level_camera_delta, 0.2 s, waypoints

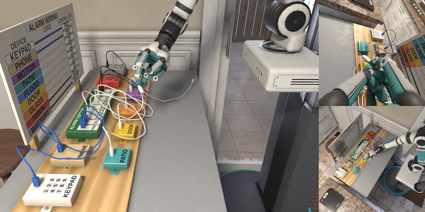R -66 332 738, -47 58 -67, -66 27 70, 16, tips 0 32 87, 6 -4 143, -6 -9 126, -5 2 142, 18 4 103. Base. Camera 1377, -1 49 87, 100 1 0

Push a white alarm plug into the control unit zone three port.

R455500535517484526506t500496513i486506489m493492486r511492491l502502490 B500500500
